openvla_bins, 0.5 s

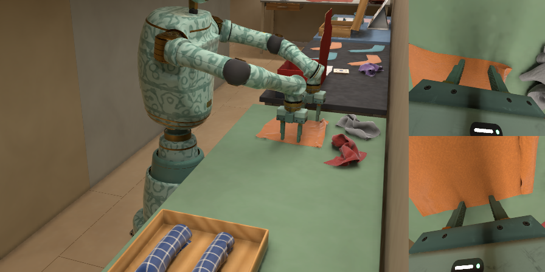R 340 7 1819, 1 93 37, 90 15 -41, 53. L 466 -83 2036, 1 93 38, 89 17 -43, 53. Base. Camera 1512, 0 -93 -38

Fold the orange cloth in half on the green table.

128 133 130 128 128 128 123 128 134 131 128 128 128 124 128 128 128
